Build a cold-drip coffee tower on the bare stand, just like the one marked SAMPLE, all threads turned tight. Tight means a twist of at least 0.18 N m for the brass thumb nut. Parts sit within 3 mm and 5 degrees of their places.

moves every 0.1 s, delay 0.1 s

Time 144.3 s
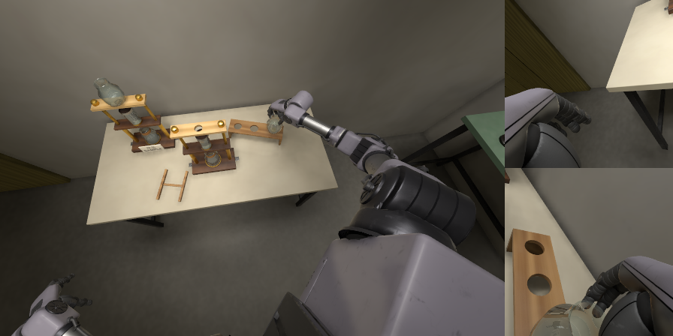C567 R528685399500600500437500578046t514518624i523579625m505578625r487571622l467572609e591623316 L349682213500600500581500441096t515512623i526395624m505394625r484394622l460398603e443637170

R469457493500497500500t503516497i499488498m500493498
R463459491500497500500t502514498i499489499
R461460491499497500500t501514498
R459460491499496500500t501516497i499488498
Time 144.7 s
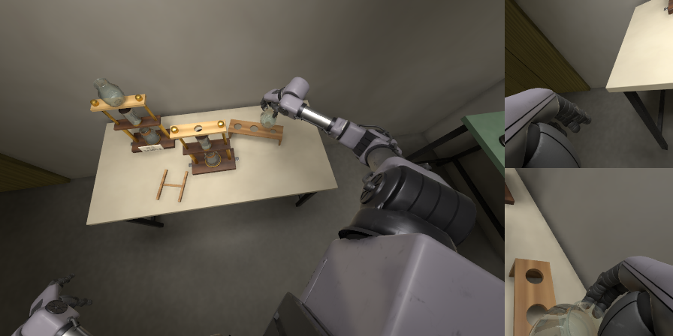C567 R517668397500600501435500576047t516516624i523579626m505577625r487571622l467571609e590620320 L349682213500600500581500441096t515512623i526395624m505394625r484394622l460398603e443637170

R459460491500496500500t501518497m500494499
R460461490500496500500
R460461490500496500500t502519497
R461461491500496500500
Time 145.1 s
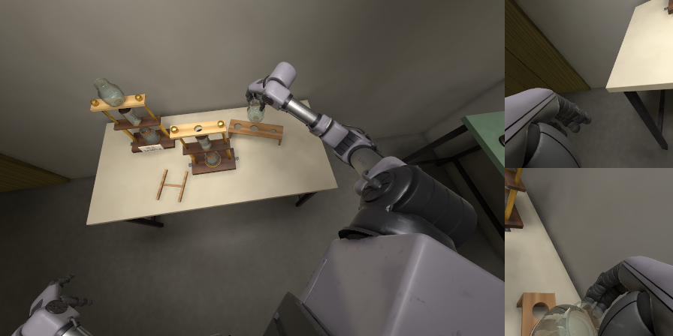C567 R500652393500600500431500572047t515516624i523578625m505577625r487571622l467571609e576624322 L349682213500600500581500441096t515512623i526395624m505394625r484394622l460398603e443637170

R460460491500496500500
R460461491500497500500
R460462491500497500500
R460462490500496500500
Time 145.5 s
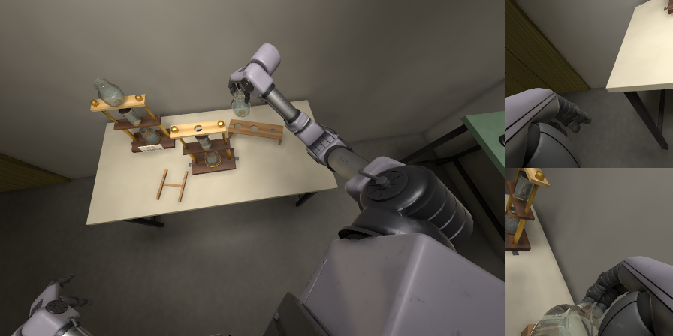C567 R484636389500600500427500569047t515516624i523578625m505577625r487571622l467571609e554626323 L349682213500600500581500441096t515512623i526395624m505394625r484394622l460398603e443637170

R460462488500496500500
R460464485500496500500
R459470478500496500500
R459477472500497500500
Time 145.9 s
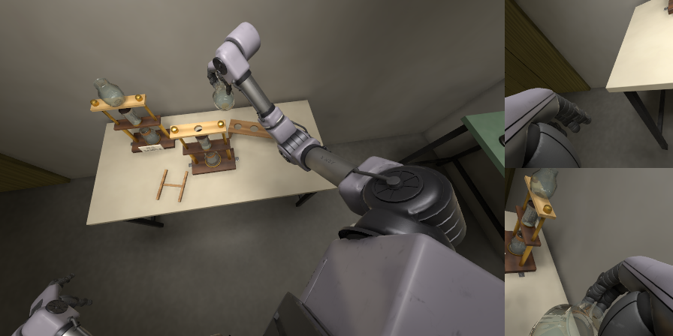C567 R468621384500600500424500565047t515516624i523578625m505577625r487571622l467571609e530622322 L349682214500600500581500441096t515512623i526395624m505394625r484394622l460398603e443637170

R462485465500497500500
R464491460500497500500
R469497461500497500500
R474500466500498500500
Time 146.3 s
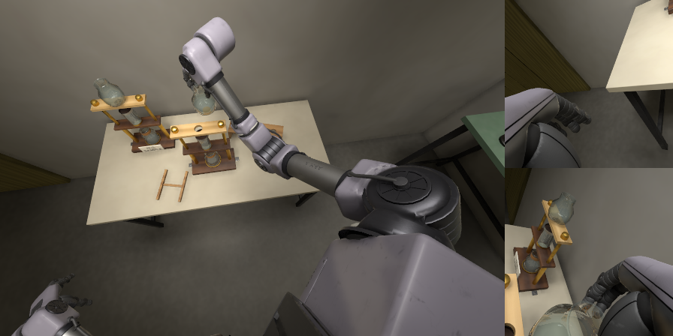C567 R452614370500600500421500561047t515516624i523578625m505577626r487571622l467571609e511620312 L349682213500600500581500441096t515512623i526395624m505394625r484394622l460398603e443637170

R482506476500498500500
R490512486
R496510494
hold
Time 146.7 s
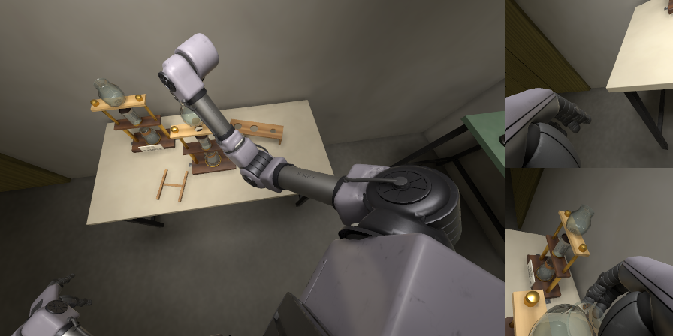C567 R444616359500600500419500559047t515516624i523578625m505577626r487571622l467571609e503622301 L349682213500600500581500441096t515512623i526395624m505394625r484394622l460398603e443637170

hold
hold
R500501501500500499500
R499503501
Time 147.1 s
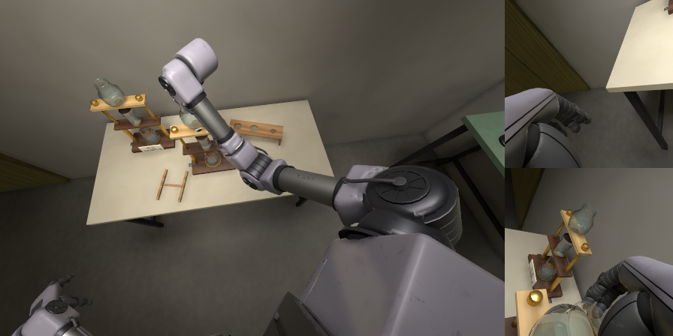C567 R444617359500600500419500559047t515516624i523578625m505577626r487571622l467571609e503622300 L349682214500600500581500441096t515512623i526395624m505394625r484394622l460398603e443637170

R499507500500500499500
R500511500
R501512500
R501511501
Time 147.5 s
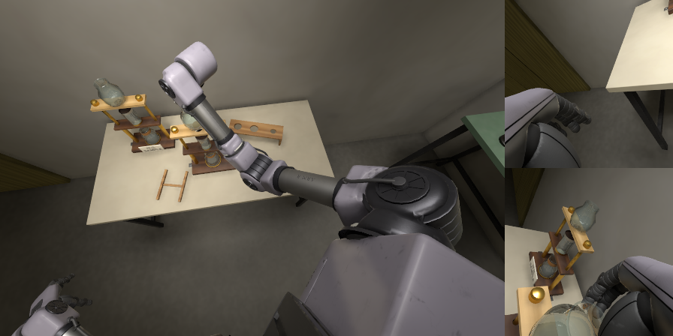C567 R444621359501600500419501559047t515516624i523578625m505577626r487571622l467571609e504623300 L349682213500600500581500441096t515512623i526395624m505394625r484394622l460398603e443637170

R500510501
R500510500
R500507500
R500506500
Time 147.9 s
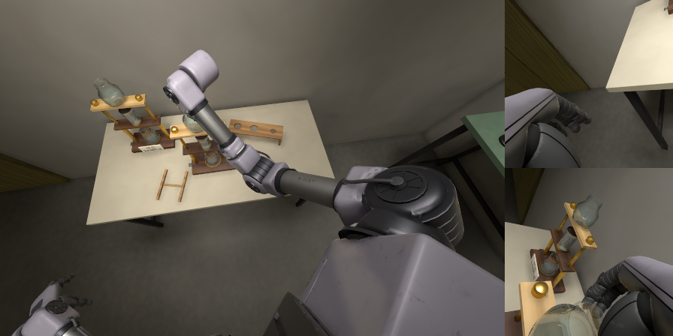C567 R444625359501600500419501559047t515516624i523578625m505577626r487571622l467571609e506625299 L349682213500600500581500441096t515512623i526395624m505394625r484394622l460398603e443637170

hold
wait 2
Rt502514498i499491499m500495499
Rt501505500i500497500m500498500
Rt500499500i500501500m500501500
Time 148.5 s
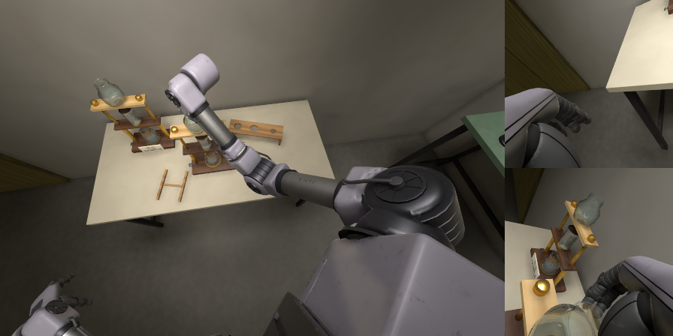C567 R444627359501600500419501559047t515516624i523578625m505577626r487571622l467571609e506626298 L349682213500600500581500441096t515512623i526395624m505394625r484394622l460398603e443637170

R500499500r500501500l500501500
Ri500501500m500501500r500502500l500502500
R500497500t500500499i500501500m500501500
R500488500t500498500i500503500m500503500r500504500l499504500
R502478501t500493500i501506500m500506500r499508500l498508500
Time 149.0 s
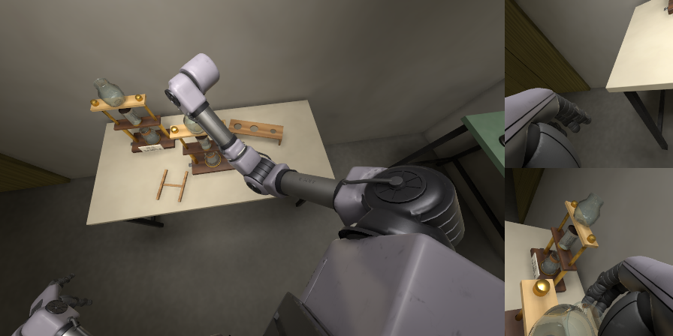C567 R444626359501600500419501559051t515514624i523580626m505579626r487573622l467573609e506626298 L349682213500600500581500441096t515512623i526395624m505394625r484394622l460398603e443637170

R512472501t500491500i501509500m500509500r499513500l497514500
R525473502t500490500i501510500m500510500r499514500
R541482502t500492500i501508500m500509500r499513500l498508499
R551493503l499504499
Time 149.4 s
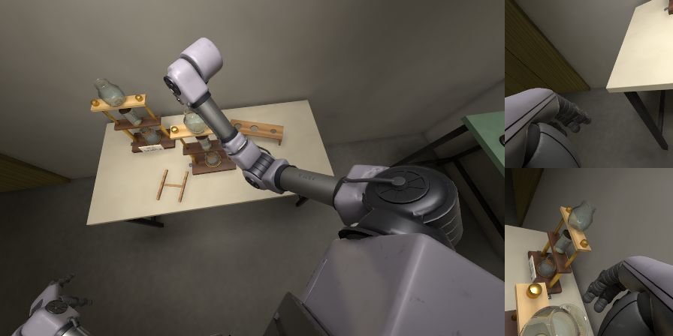C567 R449616359501600501419500559069t515505624i524590626m505588626r486586622l464587609e506623302 L349682213500600500581500441096t515512623i526395624m505394625r484394622l460398603e443637170

R554499503i500501500l499504499
R553500503
R545500502
R536501502
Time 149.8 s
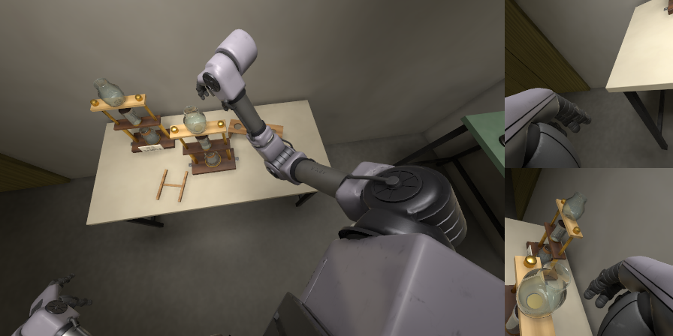C567 R470614361501600501419500559079t515500624i525594626m505593626r485593622l463591608e525629312 L349682213500600500581500441096t515512623i526395624m505394625r484394622l460398603e443637170

R521501501
hold
hold
hold
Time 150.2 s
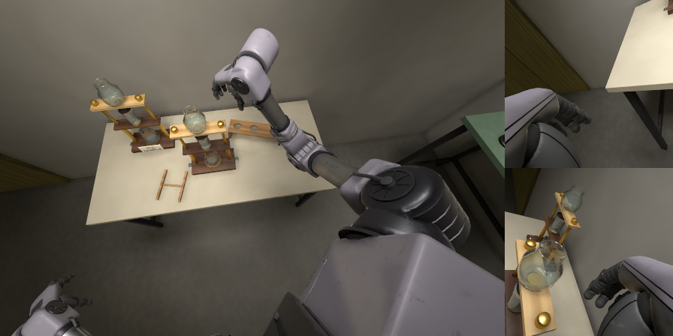C567 R479614361501600501419501559079t515500624i525593626m505593626r485593622l463591608e541629319 L349682214500600500581500441096t515512623i526395624m505394625r484394622l460398603e443637170

hold
hold
hold
hold
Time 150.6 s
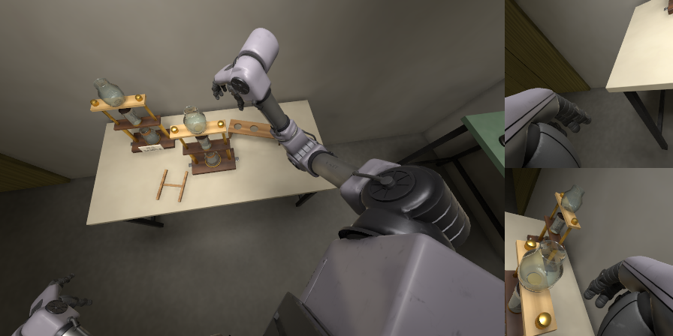C567 R479614361501600500419501559079t515500624i525593626m505593626r485593622l463591608e541629319 L349682213500600500581500441096t515512623i526395624m505394625r484394622l460398603e443637170

hold
hold
hold
hold
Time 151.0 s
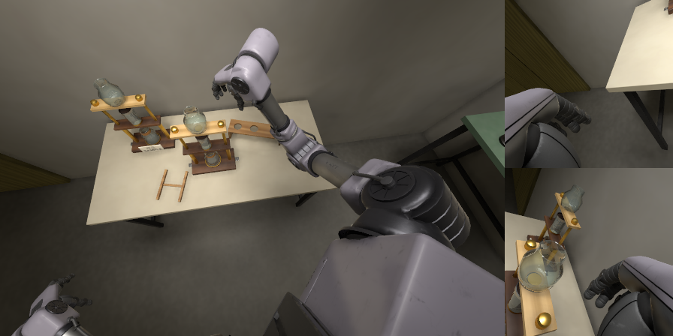C567 R479614361501600500419501559079t515500624i525593626m505593626r485593622l463591608e541629319 L349682213500600500581500441096t515512623i526395624m505394625r484394622l460398603e443637170

hold
hold
hold
hold
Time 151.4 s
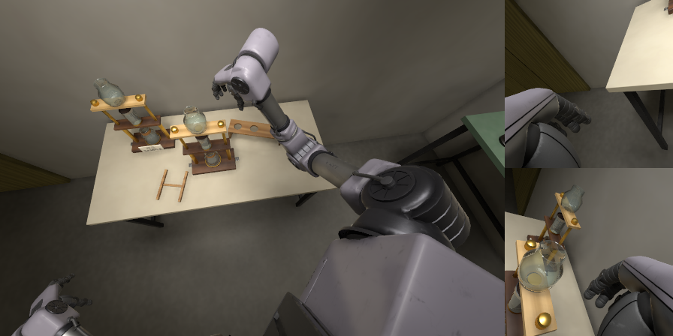C567 R479614361501600500419501559079t515500624i525593626m505593626r485593622l463591608e541629319 L349682213500600500581500441096t515512623i526395624m505394625r484394622l460398603e443637170

done
